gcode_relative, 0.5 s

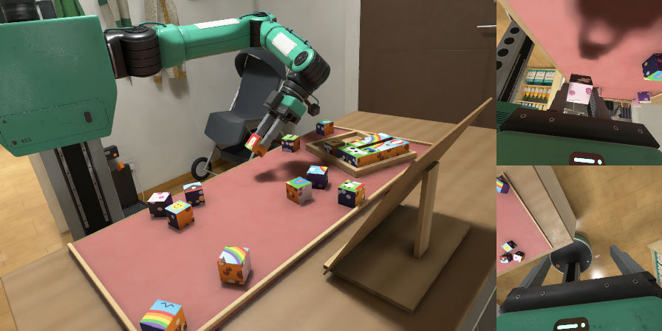R 513 -198 331, 0 0 -100, 0 -100 0, 110. L 386 435 104, -6 -71 -70, 100 -7 -1, 39. Base. Camera 1077 73 385, -83 38 -41, 46 88 -11

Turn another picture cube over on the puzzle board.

T1 G91 G1 X0.8 Y-0.4 Z-0.4
T2 G91 G1 X-3.6 Y4.3 Z-54.8 A-0.9 B0.1 C2.4 S38.2
